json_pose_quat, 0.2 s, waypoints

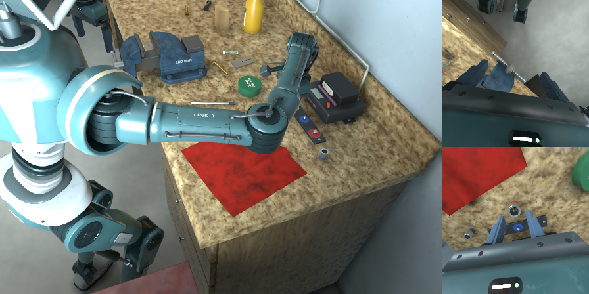R 523 -409 443, 1 0 -100, 57 82 0, 44. L 298 132 552, 0 0 -100, 0 100 0, 110. Base. Camera -266 -705 1180, 55 36 -75, 59 -80 5
{"right": {"position": [0.523, -0.409, 0.443], "rotation": [0.004, 0.301, 0.954, 0.001], "gripper": 0.044}, "left": {"position": [0.298, 0.132, 0.552], "rotation": [0.001, 0.000, 1.000, 0.000], "gripper": 0.110}, "base": [0.000, 0.000, 0.000]}

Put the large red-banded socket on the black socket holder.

{"right": {"position": [0.520, -0.405, 0.403], "rotation": [0.000, 0.297, 0.955, 0.000]}, "left": {"position": [0.297, 0.132, 0.552], "rotation": [0.000, 0.000, 1.000, 0.000]}}
